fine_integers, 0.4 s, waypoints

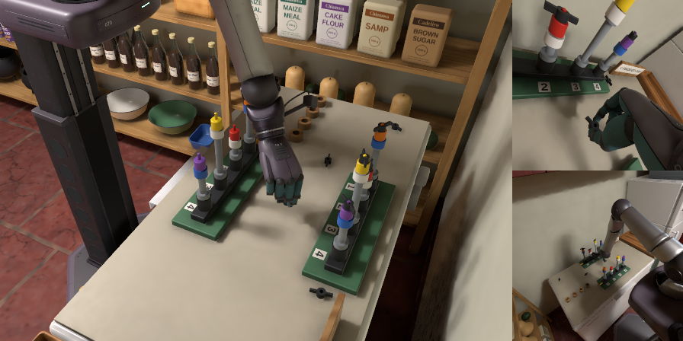R 602 -58 71, 2 -2 -100, 77 -64 3, 3, tips 15 34 124, 16 60 125, 7 44 68, -10 40 60, -21 41 55. Base. Camera 870 -681 739, -36 66 -66, 88 48 0
60215,-5808,7079,28169,13171,185,268,1467,3433,12412,1557,6038,12491,653,4366,6821,-973,4002,6039,-2090,4055,5475,0,0,0

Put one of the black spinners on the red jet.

56925,-4560,15237,25485,17995,251,0,1570,4433,12111,1743,5208,12260,659,4376,6334,-973,4102,5739,-2127,4153,5145,-17,0,0
